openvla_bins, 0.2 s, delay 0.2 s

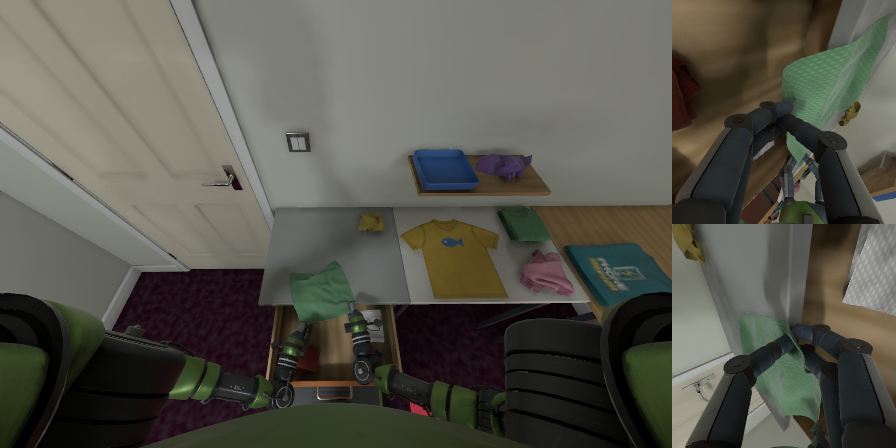R 60 318 879, -14 -26 95, 11 95 28, 0, tips 0 4 143, 12 17 143, -12 7 148. L -107 390 852, 28 -18 94, -1 -98 -19, 0, tips 0 -1 143, 12 1 146, -12 1 145. Base. Head 0 55. Camera 1716, 0 -57 -82

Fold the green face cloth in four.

129 124 122 123 129 130 0 128 128 128 128 128 128 128 128 128 129 121 123 124 128 128 1 128 128 128 128 128 128 128 128 128 128 128 128 128 128
